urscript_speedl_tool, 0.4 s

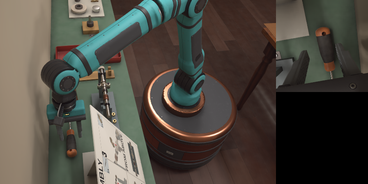R -163 765 466, 6 97 -24, -97 0 -24, 48. Camera 1684, 6 75 66, 100 -8 0

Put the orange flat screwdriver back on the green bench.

speedl(in_tool([0.056, -0.022, -0.218, 0.00, 0.00, 0.00]), a=5)
rq_move(144)
